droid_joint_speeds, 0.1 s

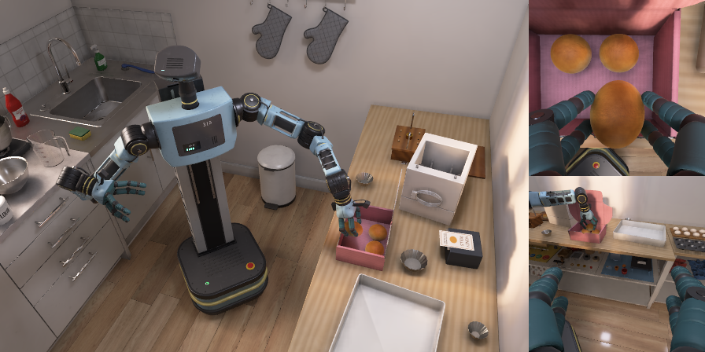R joints -13 44 54 129 -65 89 -125, 366 -307 362, 52 77 -37, 84 -55 4, 112, tips 19 -66 131, 19 66 131, -19 66 131, -19 -66 131. L joints 61 46 -56 69 51 -85 152, 607 406 113, 21 22 -95, 72 -70 0, 48, tips 18 33 131, 19 -31 131, -19 -34 131, -19 33 130. Torso joints 673. Base. Camera 1480 -254 1306, -71 26 -65, 40 91 -7

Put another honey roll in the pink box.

[0.00, 0.00, -0.01, 0.00, 0.00, 0.00, 0.00, 0.00, 0.000, 0.000, 0.000, 0.000, 0.000, 0.000, 0.000, 0.000, 0.000, 0.000, 0.000, 0.000, -0.17, -0.13, -0.04, -0.26, -0.09, 0.30, -0.04, 0.71, 0.000, 0.000, 0.000, 0.000, 0.000, 0.000, 0.000, 0.000, 0.000, 0.000, 0.000, 0.000, 0.000, 0.000, 0.000, 0.00]
